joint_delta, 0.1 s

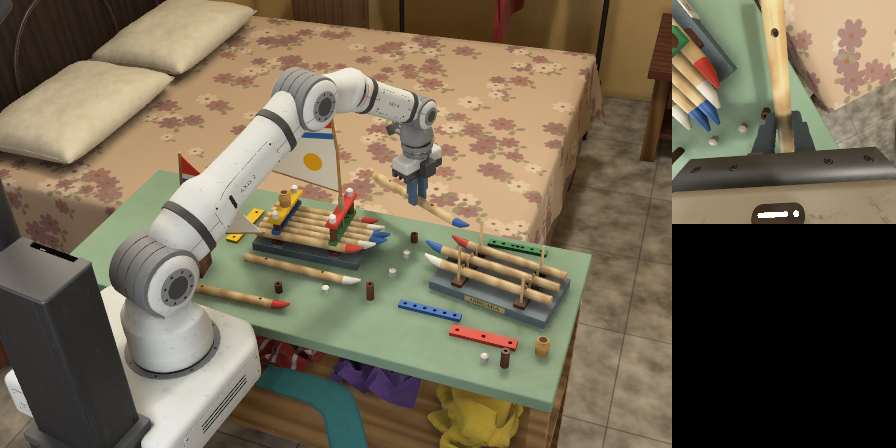R joints 13 62 61 0 56 -81, 747 -153 96, 1 0 -100, 93 -36 1, 19. Torso joints 568. Camera -648 -779 1154, 69 42 -59, 48 -87 -6

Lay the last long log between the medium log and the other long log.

R521466521504514672481
